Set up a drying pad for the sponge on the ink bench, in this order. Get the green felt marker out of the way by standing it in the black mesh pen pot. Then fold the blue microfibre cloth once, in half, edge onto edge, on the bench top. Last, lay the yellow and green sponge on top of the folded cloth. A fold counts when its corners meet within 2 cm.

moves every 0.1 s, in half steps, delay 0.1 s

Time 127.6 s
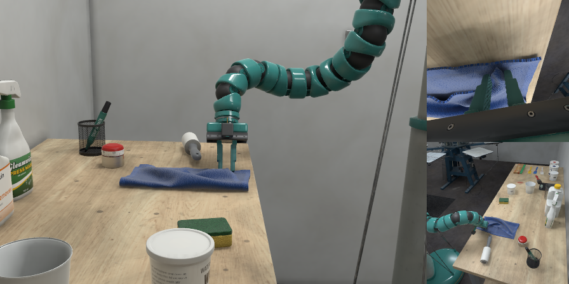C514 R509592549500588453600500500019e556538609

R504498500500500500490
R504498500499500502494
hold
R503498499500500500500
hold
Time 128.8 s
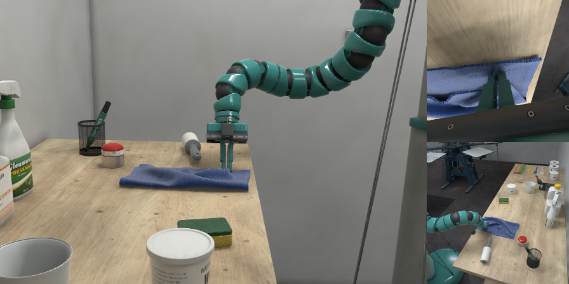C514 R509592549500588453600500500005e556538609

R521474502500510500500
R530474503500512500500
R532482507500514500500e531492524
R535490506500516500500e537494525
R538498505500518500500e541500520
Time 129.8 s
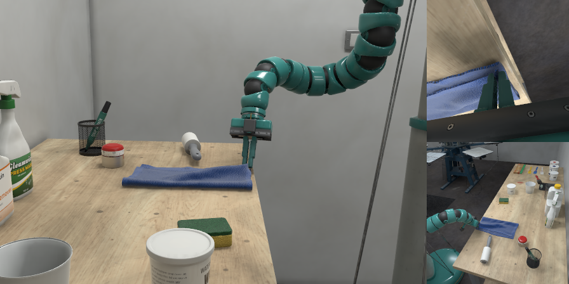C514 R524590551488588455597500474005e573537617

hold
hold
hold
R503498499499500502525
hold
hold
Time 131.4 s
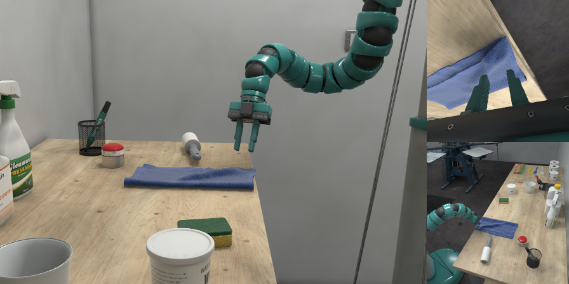C514 R516577552480589460588498452030e567533615

R400498505503576490500
R399496507504576491500e437490447
R400496509504578491500e431486440
R401496507504578491500e429484430
R401496507504578491500
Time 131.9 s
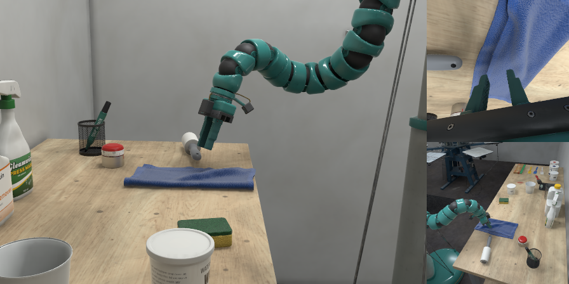C514 R488577554468593481536493407030e550530600

R403494508506576492500
R406494510506574492500
R418496509506568492500
R433494505504558495500
R445494504504548497500
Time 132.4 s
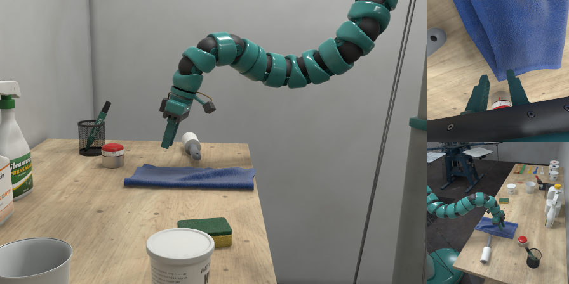C514 R465576555472596504474496403030e532522577

R450496507504542495500
R457496506504538495500
R468496502504530497500
R486496502502516501500
hold
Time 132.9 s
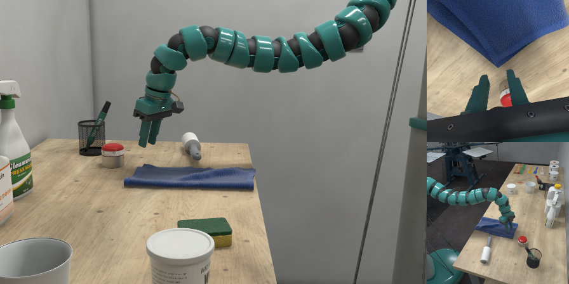C514 R454576556478597513447500415030e523512560

hold
hold
R500520500
R499540502
R499550502
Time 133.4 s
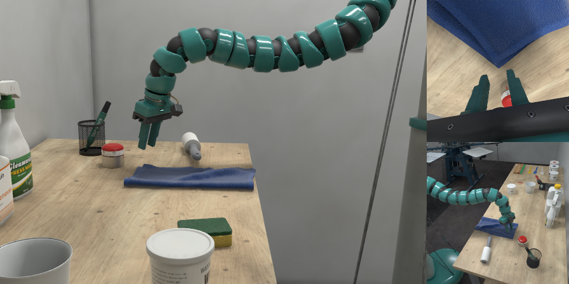C514 R454582556478597513447500415030e523514559

R502548505
R501540503
R504530502
R504524502
R502520501
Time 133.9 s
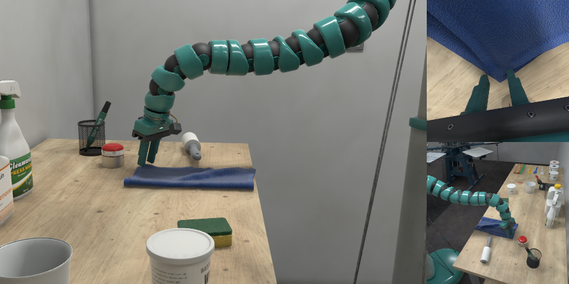C514 R454591557478597513447500415030e522516557

hold
R504502500
R504498500500500500500
hold
hold
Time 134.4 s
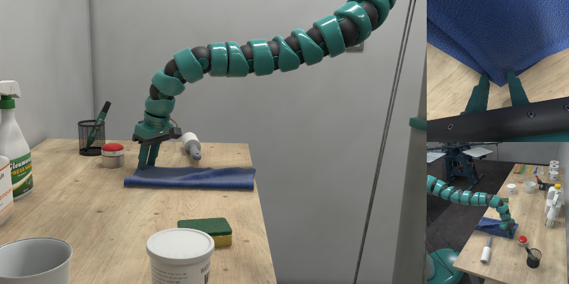C514 R454592557478597514447500415030e522516556

R502498501500500500490
R502498501500500500490
R504498500500500500490
hold
R502498501500500500490
R502500501500500500490
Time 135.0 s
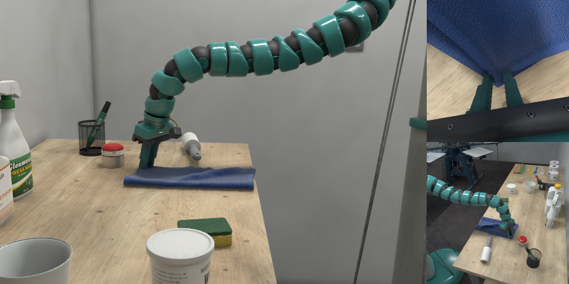C514 R454592557478597513447500415011e522516556

R504498502500500500495
R504498500502500501495
hold
R503498499500500500500
hold
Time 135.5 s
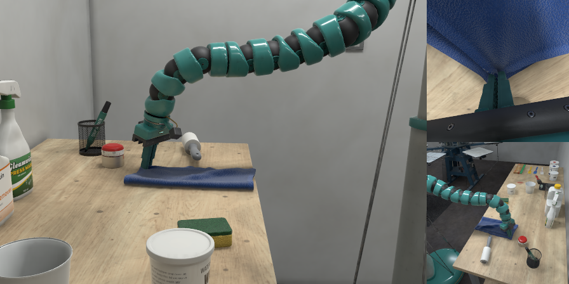C514 R454592557478596514447500415003e522516556

hold
hold
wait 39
R493488505
R485482508
R480490510
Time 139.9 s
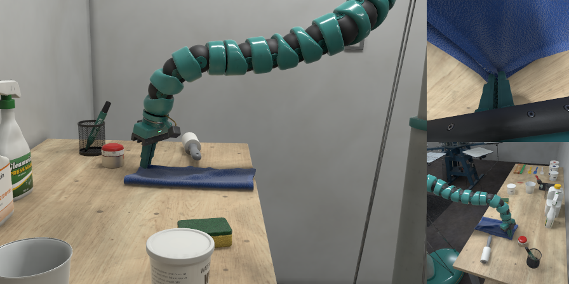C514 R452591558478597514447500415003e520513555

R483506507
R492506507
hold
R505498503
hold
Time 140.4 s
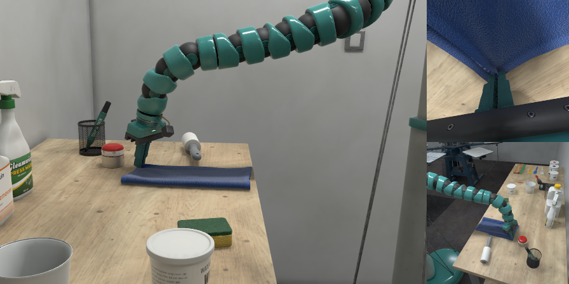C514 R449592559478597514447500415003e515509554

hold
hold
hold
R505498503
hold
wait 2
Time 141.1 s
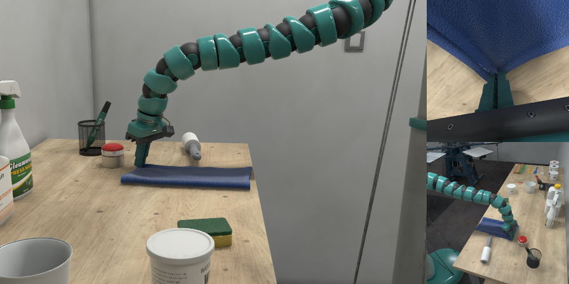C514 R449592559478597514447500415003e516510555

R504498500500500500525
hold
hold
hold
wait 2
R504494500
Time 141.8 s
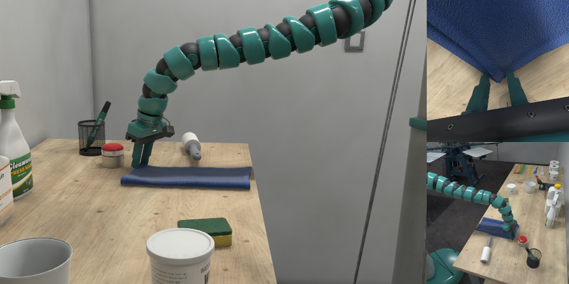C514 R449592559478597514447500415028e516510555

R504478500
R504462500
R504452500
R502446501
R503454499
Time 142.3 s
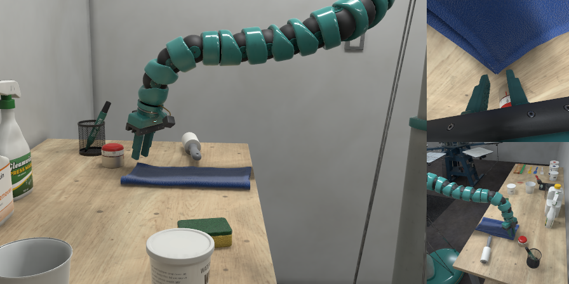C514 R449583559478597514447500415028e518508555

R503466499
R503480499
hold
hold
hold
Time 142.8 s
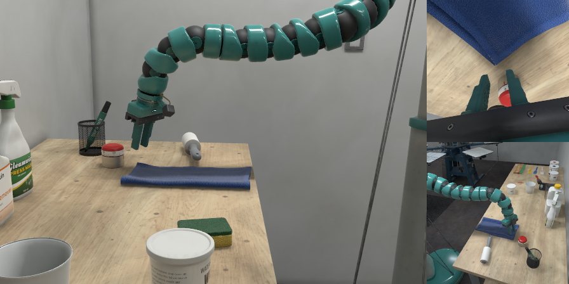C514 R449579559478597514447500415028e518507556

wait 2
R503488475503494504540
R506478447506488505540
R510472420510482507540
R511468408511478510540
R516468399510476512540
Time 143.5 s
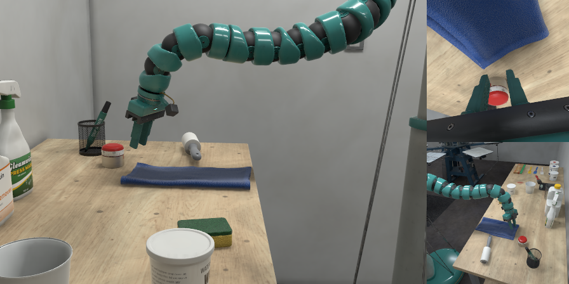C514 R450574544471594516458503409047e523509548

R517468397510478512540
R520472399508478511500
R526476397506478510500
R530480397506480512500
R535484401506480512500
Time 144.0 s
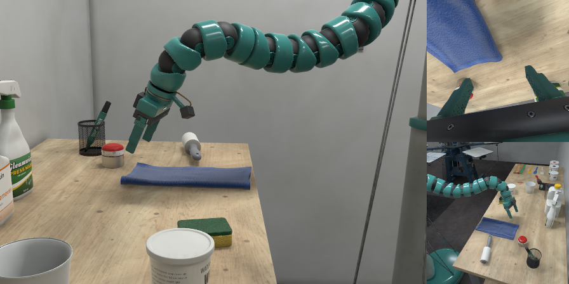C514 R456567517458590516477506403087e532511532

R539488401504480511500
R542492400503480512500
R546494400500480513500
R551500400499480511500
R553504404499482511500
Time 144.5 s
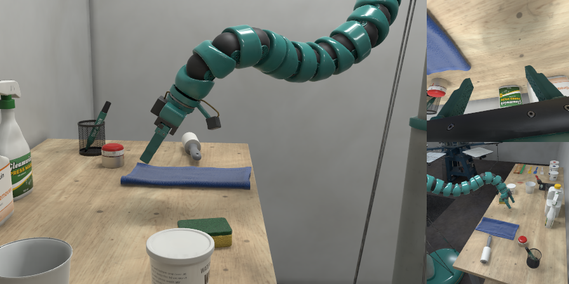C514 R467565490447584508494506400087e544516520

R555506409498482513500
R562510410497482512500
R565514412497484510500
R568518415496484509500
R571520419495484511500
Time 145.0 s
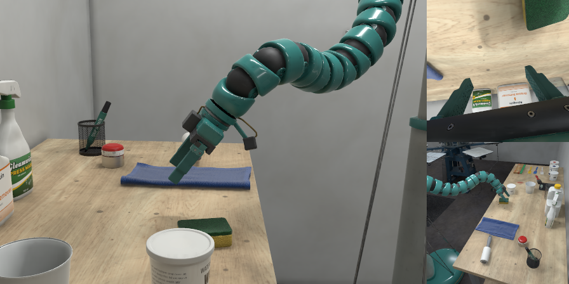C514 R483569467439579498509504401087e559522510

R571520423493484510500
R568516429494486508500
R556514445495490506500
R541510462496492505500
R520504481
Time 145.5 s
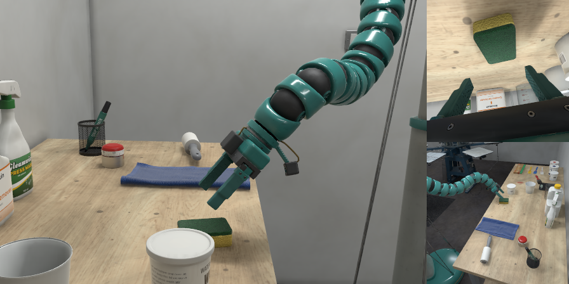C514 R498574451435575487520500402087e571527506

R507500495
hold
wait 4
R500498500
hold
hold
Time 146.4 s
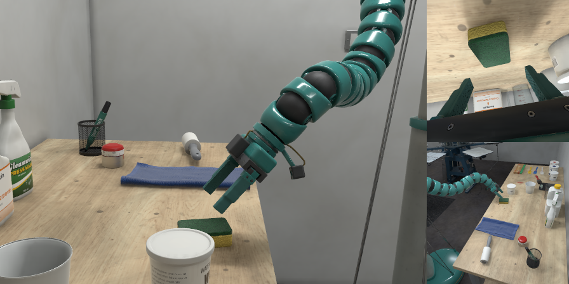C514 R499574450435574486520500402087e571527505

R502498501
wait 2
R497518501
R491538500
R490544502500498500500
R492536498
